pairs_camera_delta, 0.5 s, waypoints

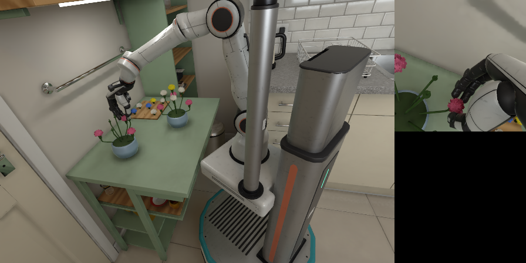R -364 -76 993, 11 81 57, -86 -22 47, 29, tips 21 41 176, 34 90 178, 9 91 177, -15 61 80, -31 59 72. Base. Camera 633, -11 -81 -58

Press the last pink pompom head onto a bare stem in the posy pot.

position x=+0 y=-5 z=-3 rotation rx=+0.2 ry=+0.1 rz=-0.1 grip=-15 thumb thumb_x=+2 thumb_y=+20 thumb_z=-6 index index_x=-2 index_y=-10 index_z=-3 middle middle_x=+0 middle_y=-9 middle_z=-4 ring ring_x=+0 ring_y=+1 ring_z=+0 little little_x=+1 little_y=+0 little_z=+0 | base forward=+0 left=+0 turn_left=+0.0
